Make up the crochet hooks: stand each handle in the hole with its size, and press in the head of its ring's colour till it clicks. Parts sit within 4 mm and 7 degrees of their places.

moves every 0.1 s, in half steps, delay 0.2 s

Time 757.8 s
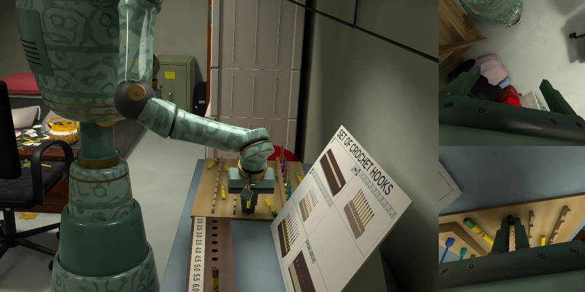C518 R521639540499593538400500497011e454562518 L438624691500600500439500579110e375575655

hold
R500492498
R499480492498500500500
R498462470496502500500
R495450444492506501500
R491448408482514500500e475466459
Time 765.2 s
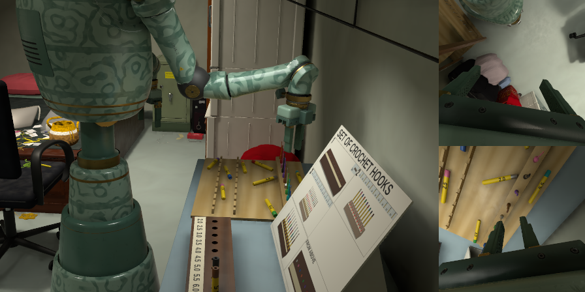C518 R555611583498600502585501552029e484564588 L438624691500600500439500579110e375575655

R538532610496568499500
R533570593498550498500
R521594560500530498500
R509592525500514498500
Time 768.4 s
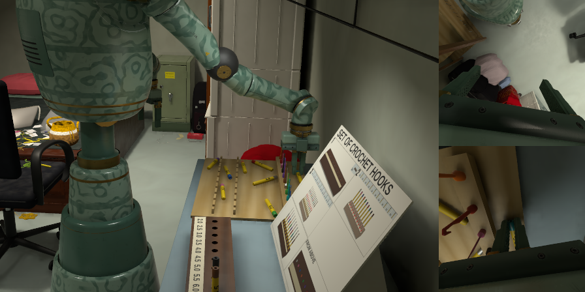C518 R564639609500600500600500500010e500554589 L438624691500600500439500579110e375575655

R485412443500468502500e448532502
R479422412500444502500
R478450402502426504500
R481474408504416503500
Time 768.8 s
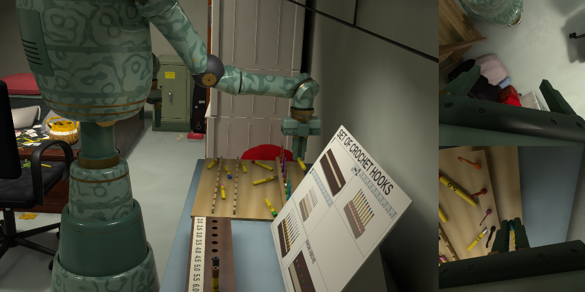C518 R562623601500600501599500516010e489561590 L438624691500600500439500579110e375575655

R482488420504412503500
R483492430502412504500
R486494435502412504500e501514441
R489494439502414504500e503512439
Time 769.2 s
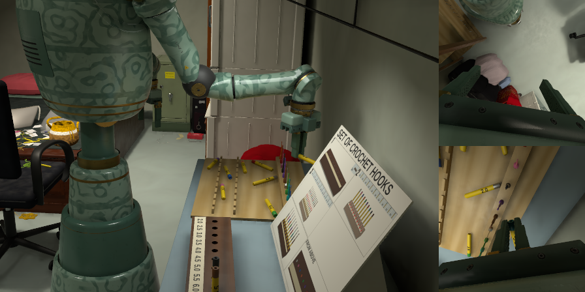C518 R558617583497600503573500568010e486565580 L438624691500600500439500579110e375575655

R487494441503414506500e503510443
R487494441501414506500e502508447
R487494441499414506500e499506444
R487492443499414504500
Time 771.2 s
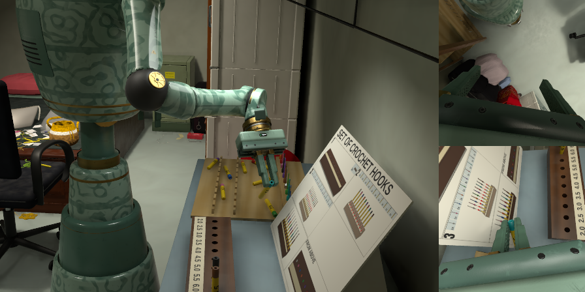C518 R528609505526560425405500468010e458551504 L438624691500600500439500579110e375575655

R422484389440480473500e463466474
R426484392453484478500e463472480
R436486407470490484500e468476484
R449488428483494490500
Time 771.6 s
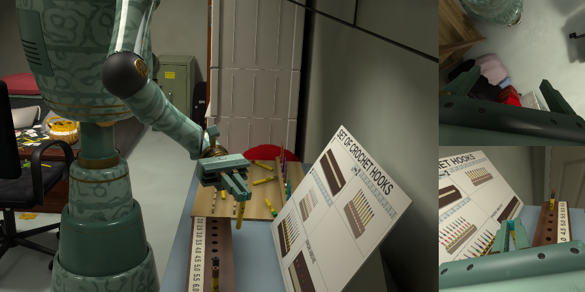C518 R512606482547514413412500453010e450543497 L438624691500600500439500579110e375575655

R466492454
R481496474
hold
hold
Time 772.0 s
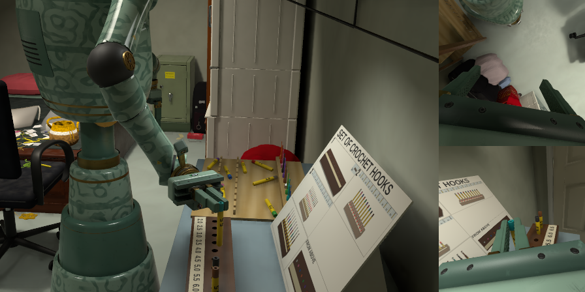C518 R503604469551501414414500449010e446540495 L438624691500600500439500579110e375575655

hold
R500500500
R500500496498500498500
R500500480
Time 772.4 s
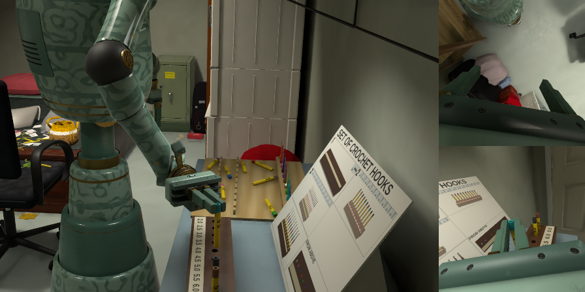C518 R502604468551501414414500449010e446539495 L438624691500600500439500579110e375575655

R499500460
R499500442
R498500434
R497500442
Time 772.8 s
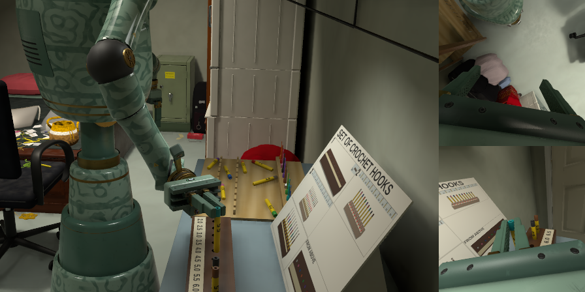C518 R502604460551500414414500449010e448538494 L438624691500600500439500579110e375575655

R499500456
R498504470
R500506480
R499510490
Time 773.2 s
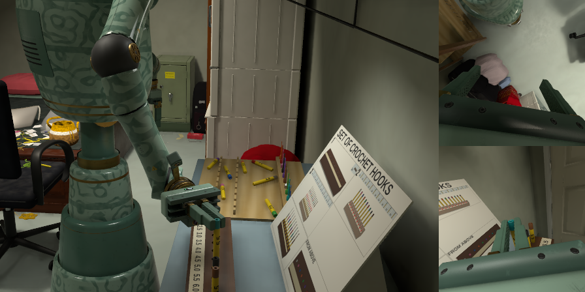C518 R502604450551500414414500449010e450536492 L438624691500600500439500579110e375575655

R500516496
R500518498
R500520500
R498524502
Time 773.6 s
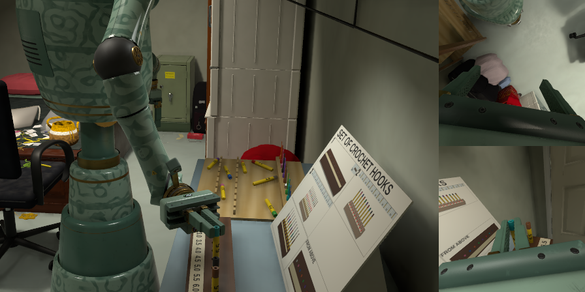C518 R502607449551500414414500449010e451539494 L438624691500600500439500579110e375575655

R500528502
R500532502
R500532500
R500526500
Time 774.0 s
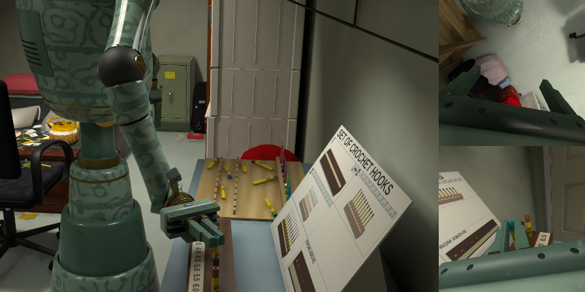C518 R502613449551500414414500449010e452544498 L438624691500600500439500579110e375575655

R500518500
hold
hold
hold
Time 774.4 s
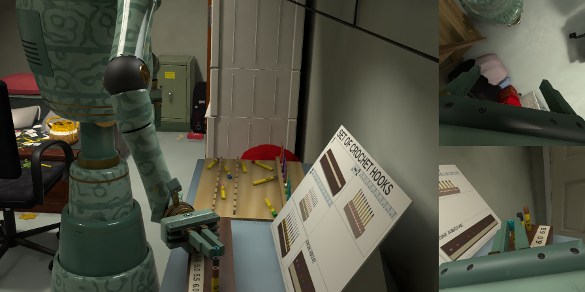C518 R502617449551500414414500449010e453547500 L438624691500600500439500579110e375575655

R500500500500500500513
hold
hold
R498498500
R497496508
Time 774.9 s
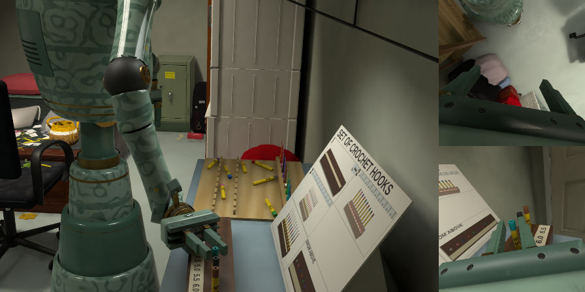C518 R502617449551500414414500449023e453548501 L438624691500600500439500579110e375575655

R494492521
R496492553502500502500e489492493
R503494592
R513500621507498505500
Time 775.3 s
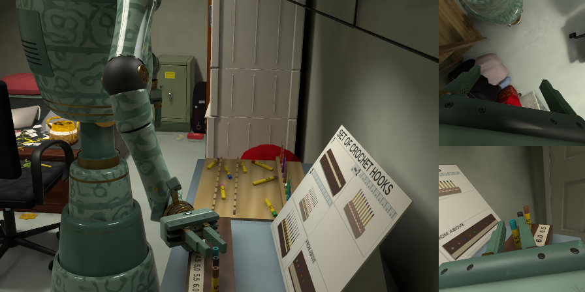C518 R501616452551500414414500449023e452547500 L438624691500600500439500579110e375575655

R523508636511498507500
R529512641517498510500
R532514643522498511500
R532514643526496515500e507528527
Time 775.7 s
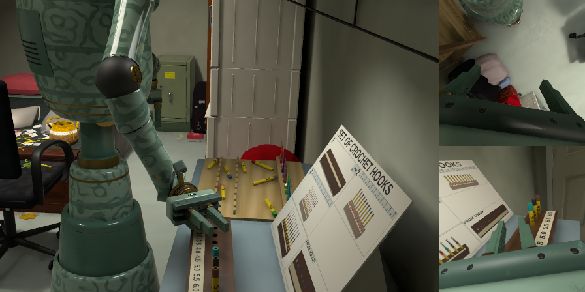C518 R504617477551508414414499449023e448550503 L438624691500600500439500579110e375575655

R532514643528496517500e514532533
R530516645528496519506e515536540
R530516645528494519500e516542550
R532516645528494519500e519544558
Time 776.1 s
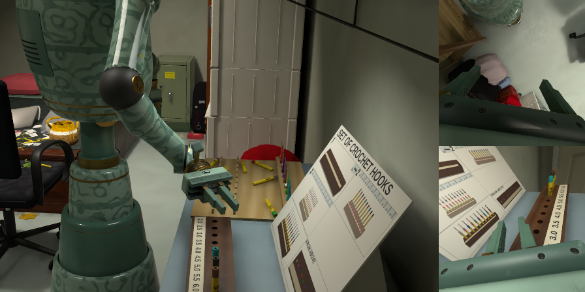C518 R510620506550529419415500447026e450557510 L438624691500600500439500579110e375575655

R532514647530496518500e522546568
R532514647530496518500e527546575
R530516647528496519500e530542581
R530516645528496519500
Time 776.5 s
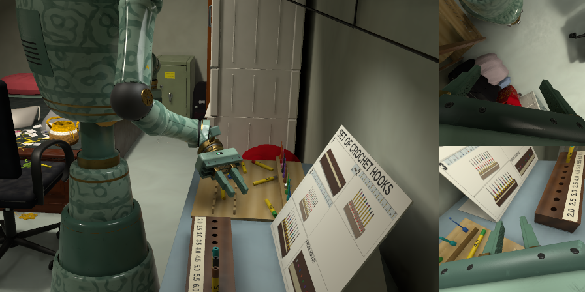C518 R517623537547551428417500445029e454566524 L438624691500600500439500579110e375575655

R530514645528496519500
R530514645530494518500
R530514645531494520500
R530516645529496521500
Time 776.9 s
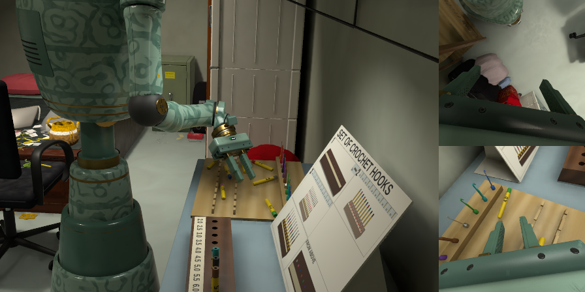C518 R523626567540570442418499443029e461573543 L438624691500600500439500579110e375575655

R530516645526496519500
R530514645524496515500
R530514643520498514500
R526512630515498510500
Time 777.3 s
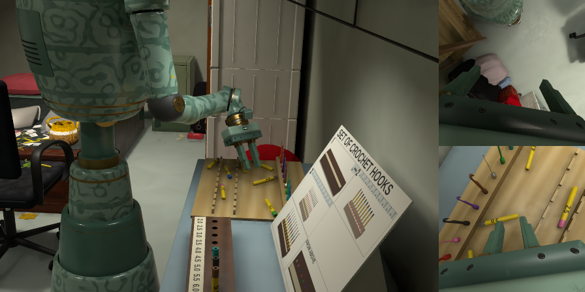C518 R529630597531585458420499440029e471573565 L438624691500600500439500579110e375575655

R521510606
R515506573506500501500
R507504543
R502502520
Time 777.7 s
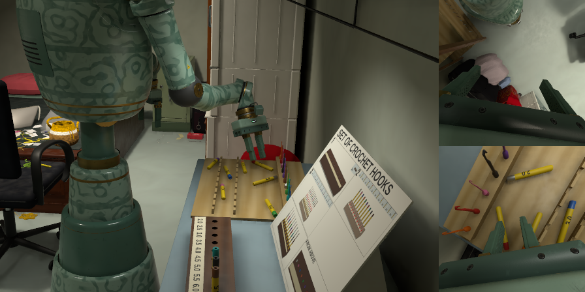C518 R534632620526590465421499439029e479568581 L438624691500600500439500579110e375575655

hold
hold
hold
hold
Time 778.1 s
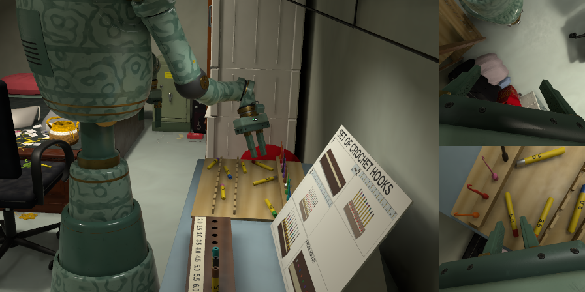C518 R535632626526590466420500439029e482565586 L438624691500600500439500579110e375575655

R502508498500500502493
R503518496
R501526496500498500500
R500528498
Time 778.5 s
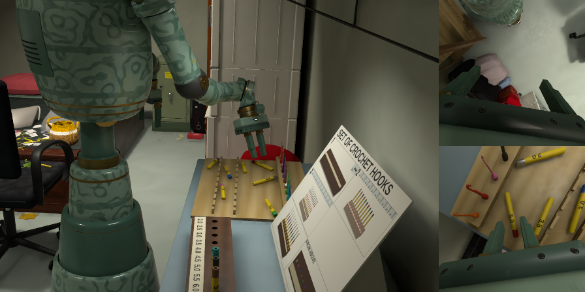C518 R535634626525591466420500439022e483565587 L438624691500600500439500579110e375575655

R500522500
R500514502
hold
hold
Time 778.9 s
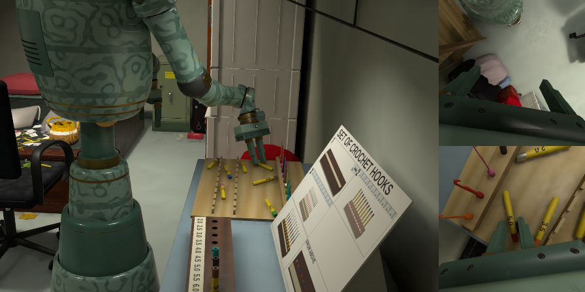C518 R536639626526591466421500439022e484564588 L438624691500600500439500579110e375575655

hold
R500500498500500500477
hold
hold
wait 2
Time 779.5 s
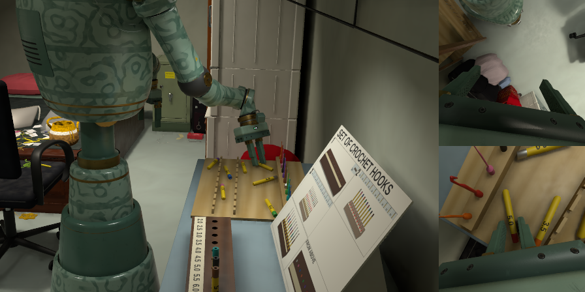C518 R536639626526591467421500439022e484564588 L438624691500600500439500579110e375575655

hold
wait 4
R500490498
R499478490
R498464466502502502500
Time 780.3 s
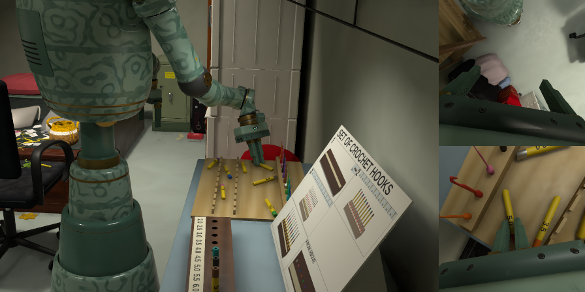C518 R536639626526591467421500439010e484564587 L438624691500600500439500579110e375575655

R498454436504504503500e477530428
R498460402511506509500
R497470377518510514500
R498478367525514519500
